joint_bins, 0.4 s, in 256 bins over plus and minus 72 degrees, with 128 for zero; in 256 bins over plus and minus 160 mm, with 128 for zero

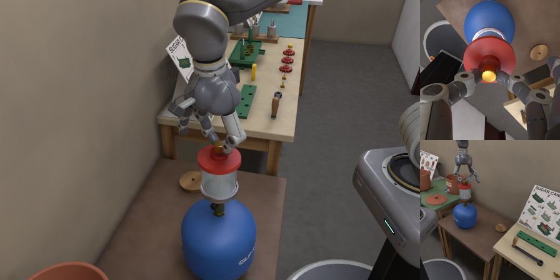R joints 18 8 9 110 -30 80 29, 476 -104 421, -12 -8 -99, 53 -85 1, 19, tips 0 -24 176, 30 96 176, 0 18 178, -30 95 176. Torso joints 702. Base. Camera 569 497 865, -10 -80 -59, -99 12 -1

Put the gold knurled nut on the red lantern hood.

127 121 121 136 143 115 199 8 128 128 128 128 128 128 128 128 128 128 128 128 128 128 128 128
